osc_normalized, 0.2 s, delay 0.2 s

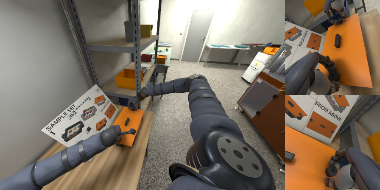R 605 -373 73, 0 -1 -100, 94 35 -1, 34, tips 16 22 125, 24 71 125, 6 71 125, -10 41 61, -22 40 55. L 455 -151 74, 0 0 -100, -89 45 0, 32, tips 14 -24 124, 24 -70 125, 7 -71 124, -10 -41 58, -22 -40 52. Base. Head -41 36. Camera 117 -57 637, 61 -52 -59, -65 -76 0

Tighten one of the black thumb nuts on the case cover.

[0.004, -0.001, 0.003, 0.000, 0.000, 0.406, 0.29, 0.000, 0.000, 0.000, 0.000, 0.000, 0.000, 0.000, 0.000, 0.000, 0.000, -0.001, 0.006, -0.003, 0.001, 0.011, 0.003, 0.002, 0.001, 0.004, -0.002, 0.402, 0.31, 0.000, 0.000, 0.000, 0.000, -0.008, 0.000, 0.000, 0.001, 0.006, 0.000, 0.001, 0.025, 0.000, -0.003, 0.011, 0.000, 0.000, 0.000, 0.000, 0.000]
